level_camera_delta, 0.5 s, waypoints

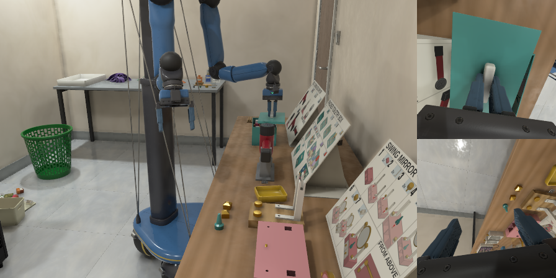R -110 325 1113, 9 90 -42, 97 2 24, 94. L 308 424 1669, 1 100 -2, -98 1 21, 15. Base. Camera 1336, 0 31 95, 100 1 0

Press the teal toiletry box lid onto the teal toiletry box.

R500500500 L505505512502490501485 B500500500
